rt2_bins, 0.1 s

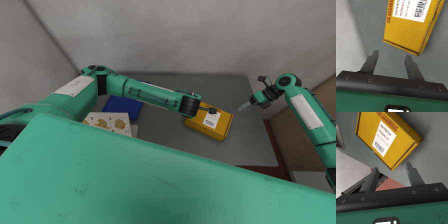R 571 -260 206, -24 47 -85, 48 -70 -52, 60. L 521 -11 213, 57 -13 -81, -79 18 -58, 60. Base. Camera 120 18 817, 47 13 -87, 27 -96 0

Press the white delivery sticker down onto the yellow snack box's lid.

0 128 128 128 128 128 128 115 128 128 128 128 128 128 117 128 128 128
